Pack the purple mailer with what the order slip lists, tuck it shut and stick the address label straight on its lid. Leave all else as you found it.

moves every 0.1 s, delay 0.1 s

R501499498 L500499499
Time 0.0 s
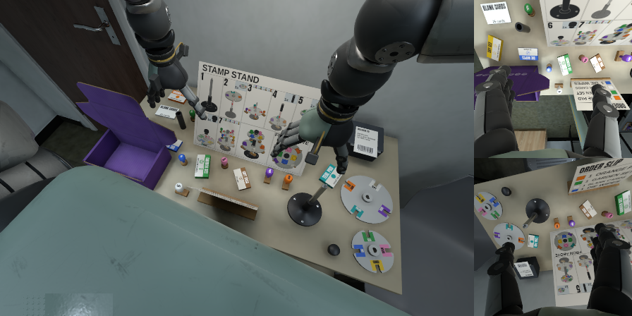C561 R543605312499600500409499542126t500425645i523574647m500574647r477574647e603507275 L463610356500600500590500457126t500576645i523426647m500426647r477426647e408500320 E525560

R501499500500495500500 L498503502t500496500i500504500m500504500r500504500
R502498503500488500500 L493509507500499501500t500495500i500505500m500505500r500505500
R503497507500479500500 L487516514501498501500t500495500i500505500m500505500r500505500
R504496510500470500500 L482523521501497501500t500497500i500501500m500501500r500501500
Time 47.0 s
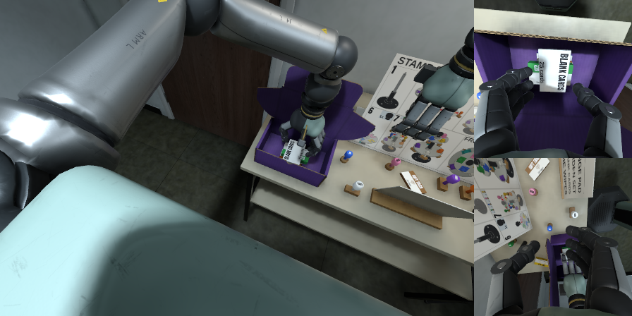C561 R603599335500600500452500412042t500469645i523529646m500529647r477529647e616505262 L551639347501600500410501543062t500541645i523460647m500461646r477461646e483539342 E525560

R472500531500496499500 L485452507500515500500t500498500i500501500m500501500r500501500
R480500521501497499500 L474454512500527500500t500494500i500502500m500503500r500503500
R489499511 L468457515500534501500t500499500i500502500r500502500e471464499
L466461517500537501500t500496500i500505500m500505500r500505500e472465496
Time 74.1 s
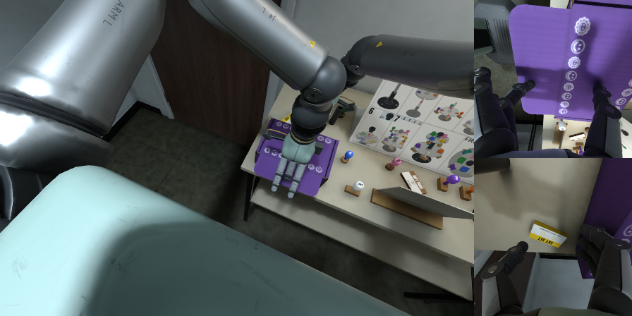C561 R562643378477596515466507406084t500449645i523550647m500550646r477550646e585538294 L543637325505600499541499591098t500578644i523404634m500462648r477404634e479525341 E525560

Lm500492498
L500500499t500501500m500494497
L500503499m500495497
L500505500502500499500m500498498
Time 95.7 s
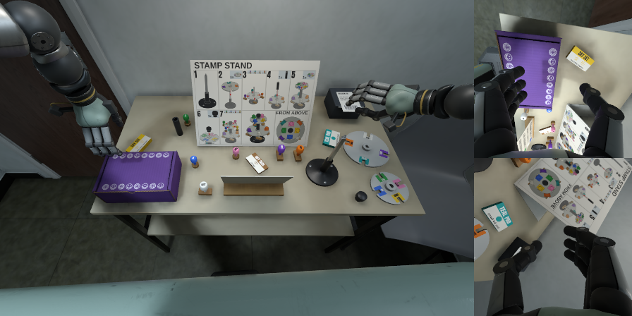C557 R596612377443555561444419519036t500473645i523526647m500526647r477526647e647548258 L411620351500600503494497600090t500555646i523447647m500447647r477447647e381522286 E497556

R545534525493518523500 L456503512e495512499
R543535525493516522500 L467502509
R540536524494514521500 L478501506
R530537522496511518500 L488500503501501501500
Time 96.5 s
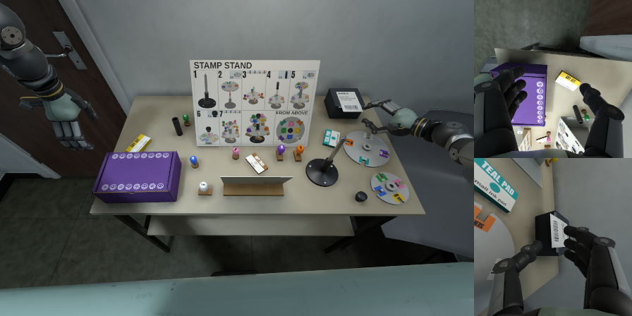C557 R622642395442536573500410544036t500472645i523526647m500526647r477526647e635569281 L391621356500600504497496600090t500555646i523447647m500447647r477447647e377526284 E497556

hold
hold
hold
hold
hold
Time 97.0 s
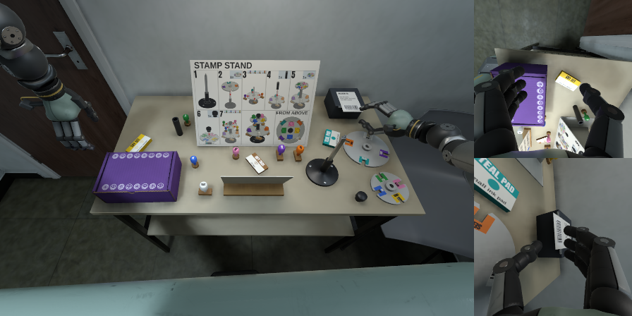C557 R621644396443536574500410544036t500472645i523526647m500526647r477526647e633572283 L391621356500600504497496600090t500555646i523447647m500447647r477447647e378526284 E497556

hold
R498498499
hold
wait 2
R494499503
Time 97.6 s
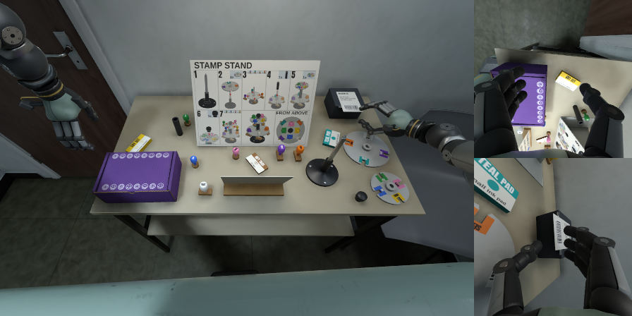C557 R621644396443536574500410544036t500472645i523526647m500526647r477526647e633572283 L391621356500600504497496600090t500555646i523447647m500447647r477447647e378526284 E497556

R489500507500500501500
R487500510
R488500510
R489500510
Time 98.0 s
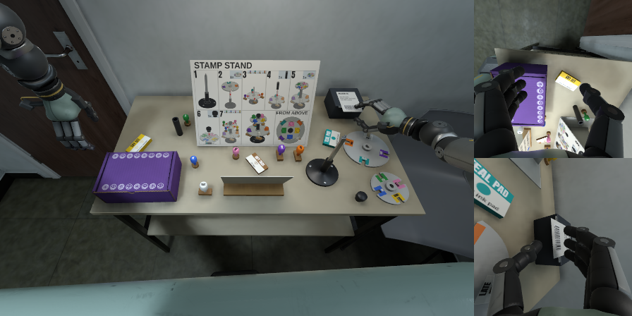C557 R617644400442536574501410544036t500472645i523526647m500526647r477526647e632573285 L391621356500600504497496600090t500555646i523447647m500447647r477447647e378526284 E497556

R492499509
R495499505
hold
hold
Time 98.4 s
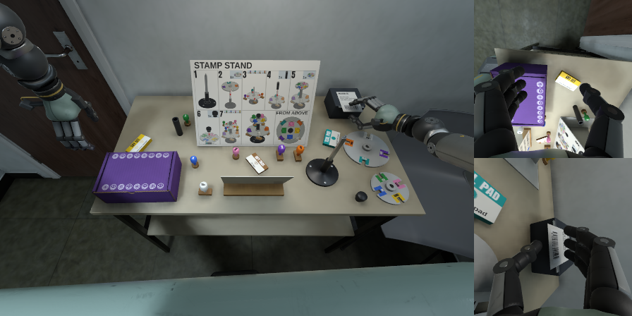C557 R614645403443536574501410544036t500472645i523526647m500526647r477526647e629575288 L391621356500600504497496600090t500555646i523447647m500447647r477447647e378526284 E497556

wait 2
Rt500509500i500503500m500492500r500504500
Rt500517497m500487496
Rt500518496i500503500m500487496r500503500
Rt500518495m500487495
Rt500517495m500488495
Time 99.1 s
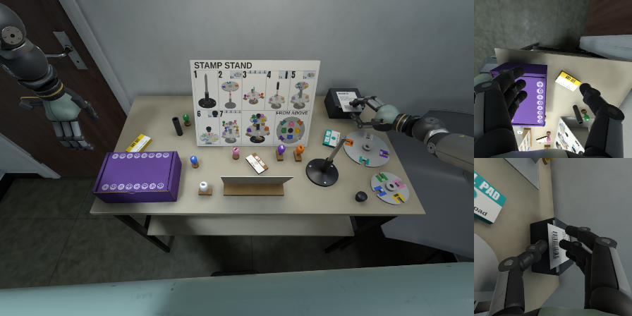C557 R614645403443536574501410544013t500484643i523529647m500515644r477529647e629575288 L391621356500600504497496600090t500555646i523447647m500447647r477447647e378526284 E497556

Rt500515495m500489496
Rt500514495m500489496
Rt500515494m500488494
Rt500515494
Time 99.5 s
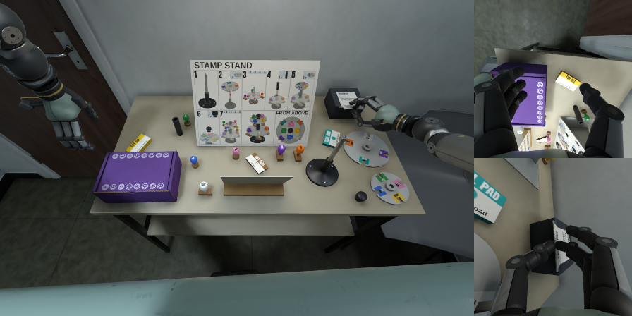C557 R614645403443536574501410544000t500496641i523529647m500510642r477529647e629574288 L391621356500600504497496600090t500555646i523447647m500447647r477447647e378526284 E497556

Rt500516493
hold
hold
R499491497m500484493e502491501
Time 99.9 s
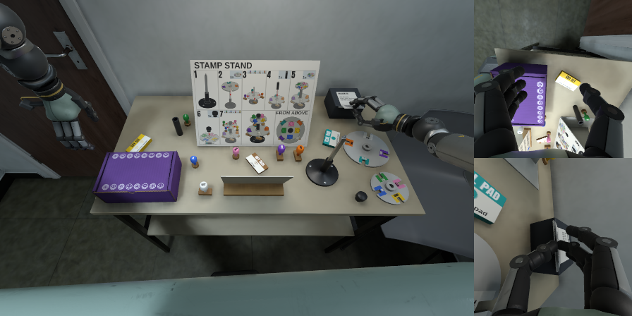C557 R614645403443536574501410544000t500500641i523529647m500513643r477529647e629574288 L391621356500600504497496600090t500555646i523447647m500447647r477447647e378526284 E497556

R499481494
R499471490501499499500
R500465488502500499500
R499459489503500500500
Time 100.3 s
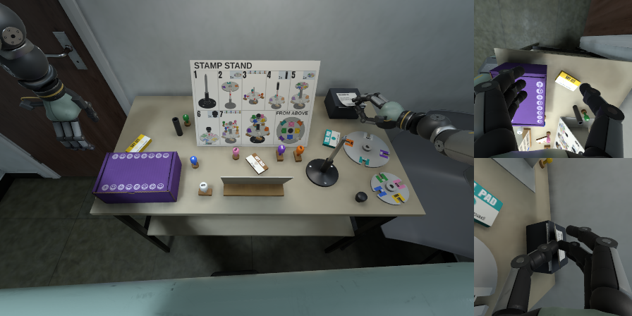C557 R614638401443536574500410543000t500501641i523529647m500513643r477529647e634567284 L391621356500600504497496600090t500555646i523447647m500447647r477447647e378526284 E497556

R496456489504499500500
R489454483504499500500
R480455474
R470457464501499500500
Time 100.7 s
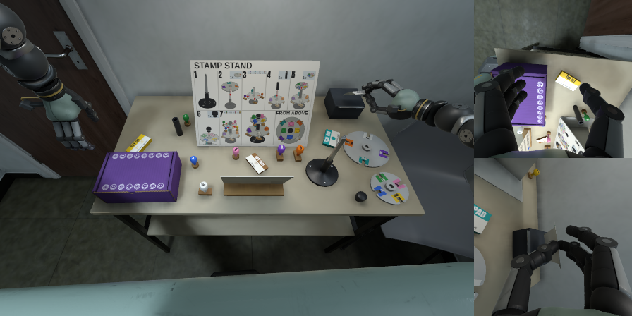C557 R612620396443532576500408539000t500501641i523529647m500513643r477529647e642556273 L391621356500600504497496600090t500555646i523447647m500447647r477447647e378526284 E497556

R463461459
R461463457
R460465457
R455467460
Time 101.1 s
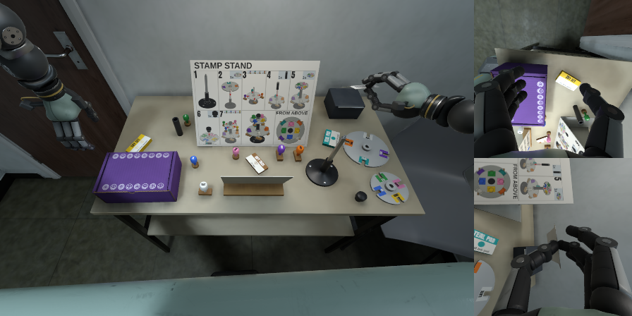C557 R598602380443531576500407538000t500501641i523529647m500513643r477529647e648551252 L391621356500600504497496600090t500555646i523447647m500447647r477447647e378526284 E497556

R450471463500498500500e500504474
R444478468e500504488
R440486475e499501506
R436496484
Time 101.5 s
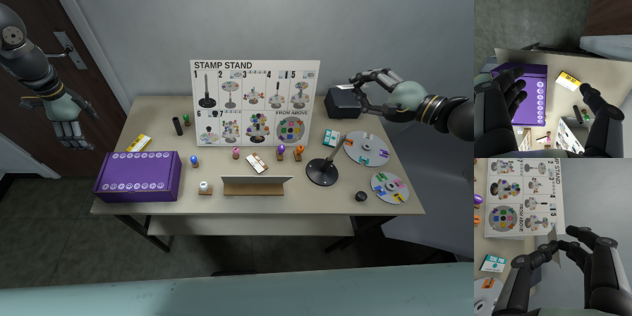C557 R577590364442531575499407538000t500501641i523529647m500513643r477529647e649552240 L391621356500600504497496600090t500555646i523447647m500447647r477447647e378526285 E497556

R434503491501499500500
R433507494
R433509494
R433509494500499500500e481496569
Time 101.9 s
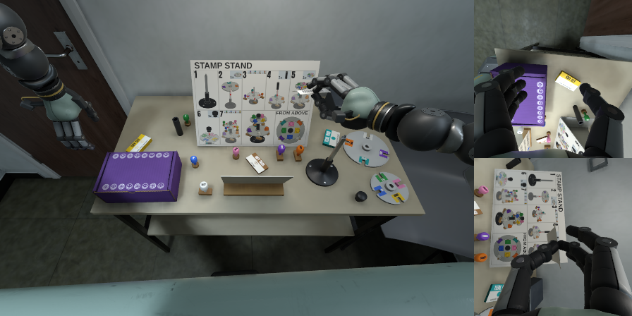C557 R549591359442531575499407537000t500501641i523529647m500513643r477529647e648550255 L391621356500600504497496600090t500555646i523447647m500447647r477447647e378526285 E497556

R435509494e473498572
R435509493e464503570
R434511492e456510568
R435511491501500500500e450517562
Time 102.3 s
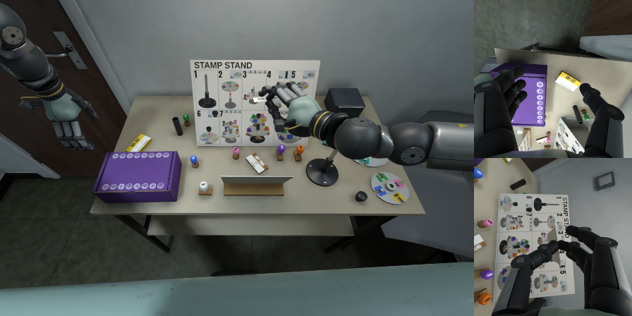C557 R520595356441531574499407538000t500501641i523529647m500513643r477529647e636550285 L391621356500600504497496600090t500555646i523447647m500447647r477447647e378526284 E497556

R435512488e444522556
R435513486e438524550
R437513484e435526541
R437514482e432525533
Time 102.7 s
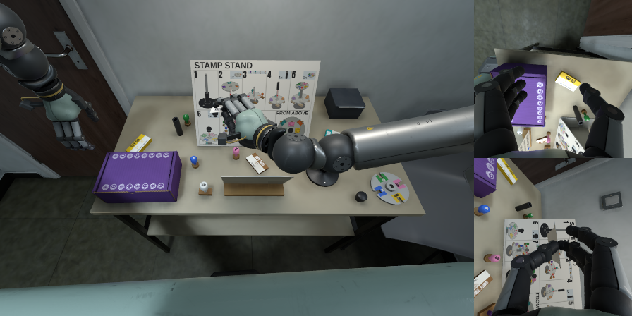C557 R491601351441531575499407538000t500501641i523529647m500513643r477529647e612558310 L391621356500600504497496600090t500555646i523447647m500447647r477447647e378526284 E497556

R437515481e427523527
R437516480501499500500e427520519
R438515480e429517511
R439516480e432519503
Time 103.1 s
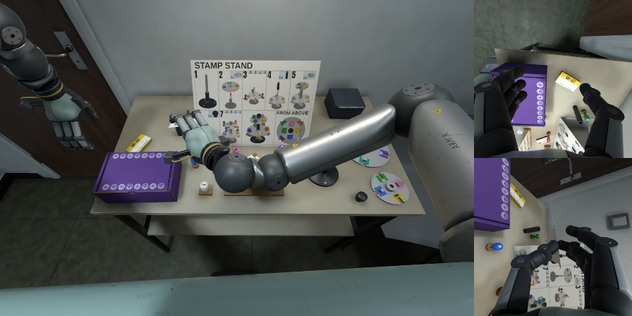C557 R464608344441531574498407538000t500501641i523529647m500513643r477529647e581568322 L391621356500600504497496600090t500555646i523447647m500447647r477447647e378526284 E497556

R439515480e436522496
R443514481e444523490
R448513483e452523486
R461510487e466519486
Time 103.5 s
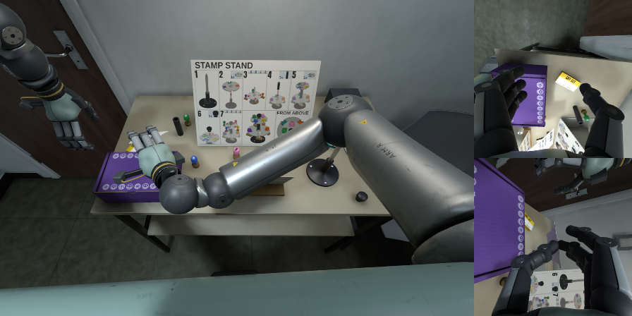C557 R437615336441531574498407537000t500501641i523529647m500513643r477529647e552576321 L392621356500600504497496600090t500555646i523447647m500447647r477447647e379526284 E497556

R475506491e478514489
R489502495e490508494
R498500497e498504498
Re502503499
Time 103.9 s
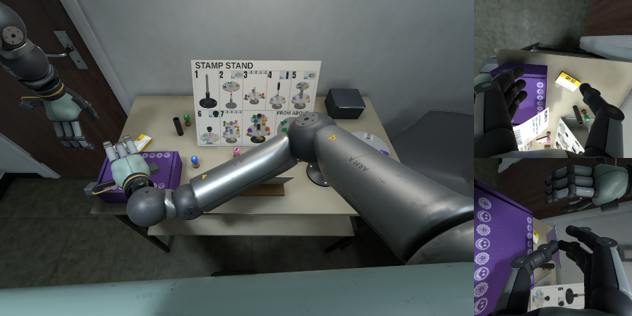C557 R425618332441531574498407537000t500501641i523529647m500513643r477529647e541581317 L392621356500600504497496600090t500555646i523447647m500447647r477447647e379526284 E497556

R501499499
hold
R501500499
R503505498
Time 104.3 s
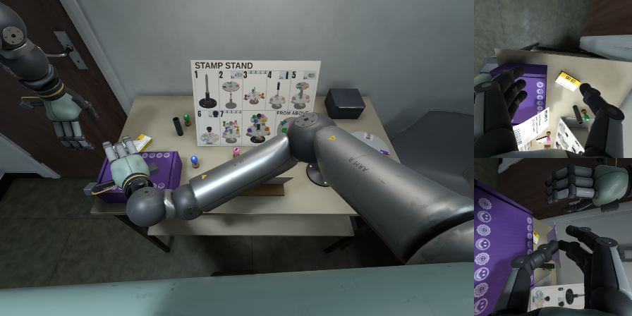C557 R425618332441531574498407537000t500501641i523529647m500513643r477529647e541581317 L392621356500600504497496600090t500555646i523447647m500447647r477447647e379526284 E497556

R504512497499500501500 L503499499
R503514495 L511500501
R503514493499500500500 L520501503
R502513490498500500500 L531502504
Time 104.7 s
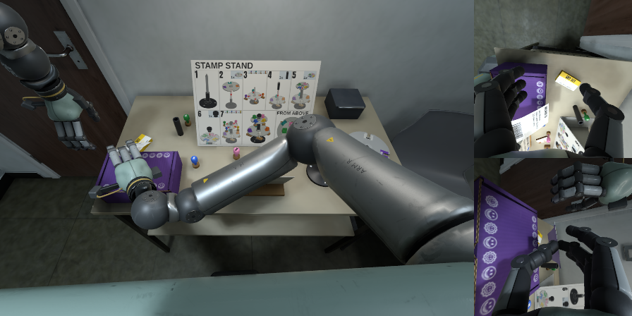C557 R425623331440531574499408538000t500501641i523529647m500513643r477529647e540582316 L394622356500600504497496600090t500555646i523447647m500447647r477447647e379526285 E497556

R502513489496500500500 L540503505
R502512488493500500500 L545503506
R502511490491500500500 L544505506
R501511490488500500500e516531486 L540511503
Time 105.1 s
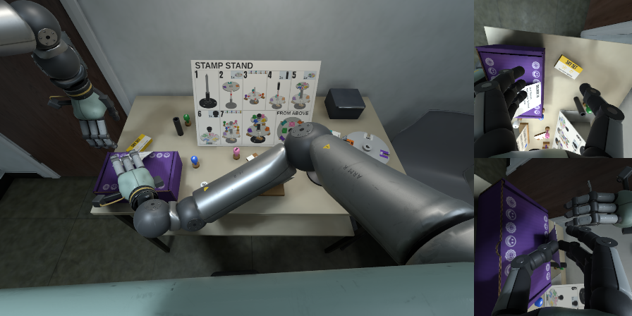C557 R426629327440536572499410544000t500501641i523529647m500513643r477529647e541587314 L409623359500600504497496600090t500555646i523447647m500447647r477447647e385526291 E497556

R501510493488500500500e517534483 L532518500
R501506496492500500500e511524487 L521522497
Re505510494 L514524496
L509520496
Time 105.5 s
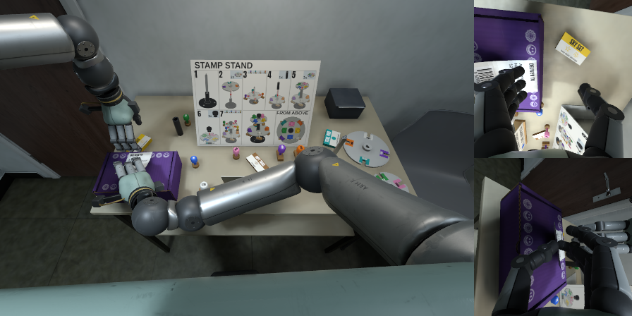C557 R425633324441547566499418557000t500501641i523529647m500513643r477529647e546599308 L422630360500600503497497600090t500555646i523447647m500447647r477447647e390530298 E497556

L506517497
L503513498
L502509498e504504504
L501505498t500500499
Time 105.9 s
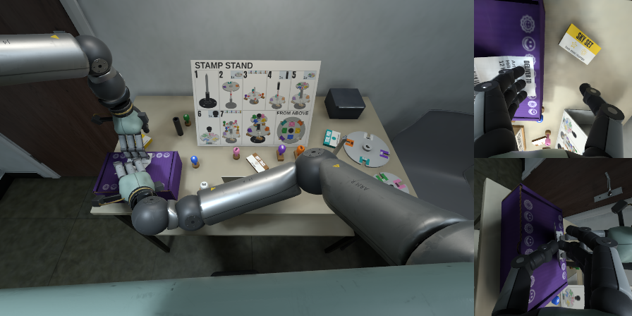C557 R426633324441547565499418558000t500501641i523529647m500513643r477529647e547599308 L425638360500600503497497600091t500555646i523447647m500446647r477447647e392534300 E497556

Lm500501500
hold
hold
hold
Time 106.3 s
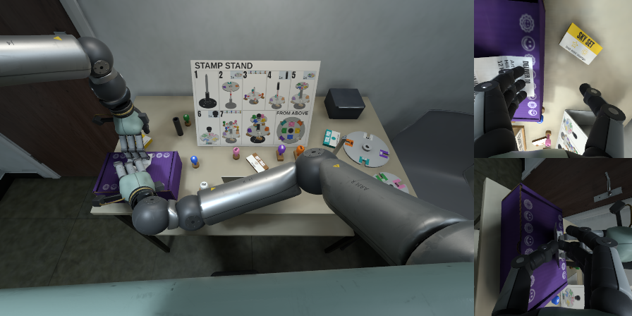C557 R425634325441547565499418558000t500501641i523529647m500513643r477529647e547599308 L425639360500600502497498600091t500555645i523447647m500446647r477447646e392534301 E497556

hold
R502499499
Lm500502500
hold
Li500501499
hold
Rt500501500i500502500m500503499r500502500
Rt500500499m500506499 Li500499500
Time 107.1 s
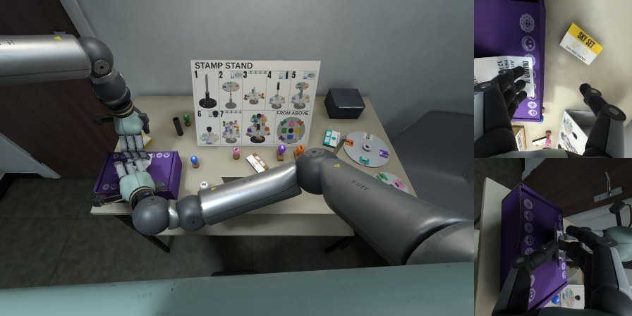C557 R426633325441547565499418558000t500501641i523529647m500513643r477529647e547599309 L425639360500600502497498600090t500555645i523448646m500447646r477447646e392534301 E497556

Rt500500499
Rt500500499m500506498 Li500499501
Rt500501500m500508500
Rt500501500m500509500
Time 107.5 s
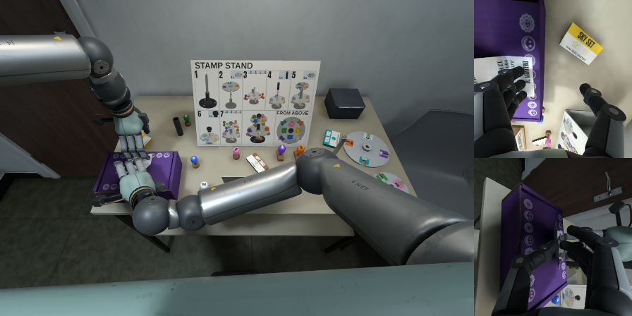C557 R426633325441547565499418558001t500500641i523531647m500519642r477531647e547599309 L425639360501600502497498600090t500555645i523447646m500447646r477447646e392534301 E497556

Rm500510501
Rm500508501
hold
Li500501500r500499501
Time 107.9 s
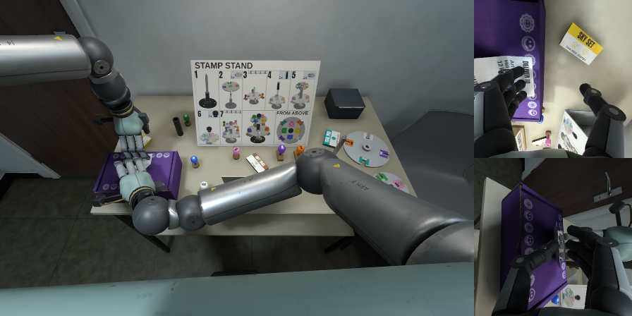C557 R426633325441547565499418558011t500501641i523531647m500529642r477531647e547599309 L425639360500600502497498600090t500555645i523447647m500447646r477447646e392534301 E497556

Lm500502501
Rm500501500
hold
hold
Re499492506
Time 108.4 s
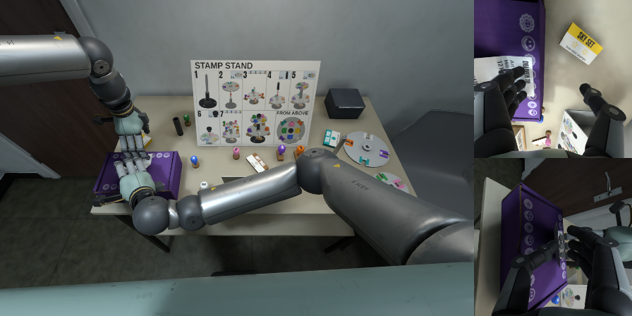C557 R426633325441547565499418558013t500501641i523531647m500532643r477531647e547599309 L425639360500600502497498600090t500555645i523447647m500447647r477447647e392534301 E497556

Re498482512
Re496478513
R501499499e496478512
Re495480510
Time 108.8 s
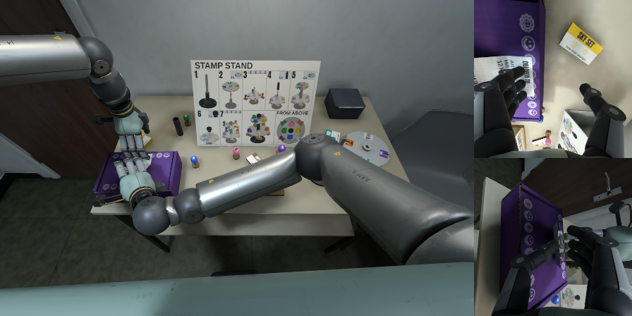C557 R426634325441547565499418557014t500501641i523531647m500532643r477531647e545592313 L425639360501600502497498600090t500555645i523447647m500447647r477447647e392534301 E497556

Re495480509
R501499501497500500500e500493503
R500501503491500499500e511519493
R500503504486500499500
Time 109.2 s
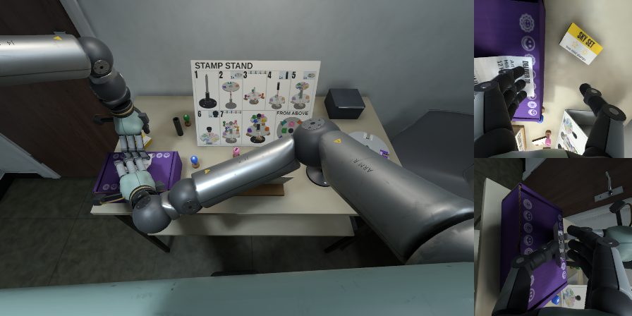C557 R426634325441549564498420560013t500501641i523531647m500532643r477531647e544584316 L425639360501600502497498600090t500555645i523447647m500447647r477447647e392534301 E497556

R501503504483500500500
R501503503482500500500 Lm500502500
R501504501482500499500
R501504500483500499500
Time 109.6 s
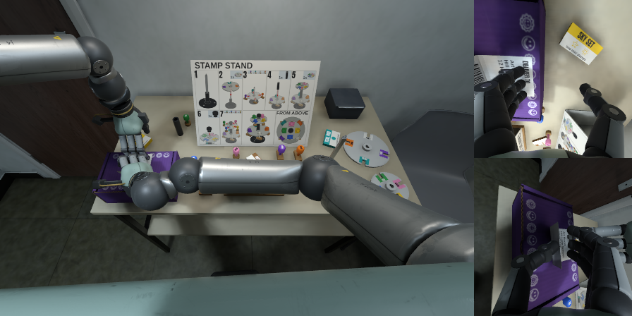C557 R425635326441564549498438579013t500501641i523531647m500532643r477531647e548602306 L425639360500600502497498600090t500555645i523447647m500447647r477447647e392534301 E497556

R501505501483500500500e484517479 Lm500503500
R502506500483500500500e483507487
R503506497486500499500e485503491 Lm500502500
R503505494491500499500
